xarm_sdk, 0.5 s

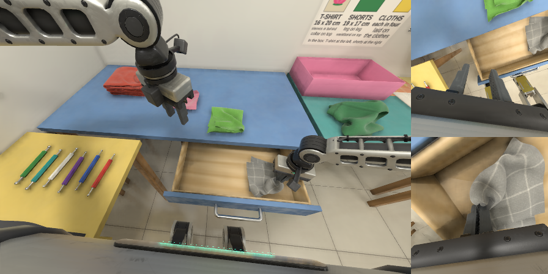R 339 -268 705, -1 0 -100, 23 97 -1, 3. L 378 105 973, 12 -7 -99, -53 -85 0, 40. Base. Head 5 52. Camera 115 6 1227, 61 5 -79, 9 -100 0
right.set_servo_cartesian([339.2, -267.6, 704.5, -179.6, -0.6, 166.6])
right.set_gripper_position(27)
left.set_servo_cartesian([378.3, 105.1, 973.5, -179.7, -7.9, -32.3])
left.set_gripper_position(307)
base.move(0.0, 0.0, 0.0)
head.move(5.0, 52.0)

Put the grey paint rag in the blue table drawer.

right.set_servo_cartesian([337.9, -269.5, 695.6, -180.1, -0.3, 168.8])
right.set_gripper_position(81)
left.set_servo_cartesian([378.1, 105.2, 973.2, -179.8, -7.9, -32.3])
base.move(-0.1, 0.0, 0.0)
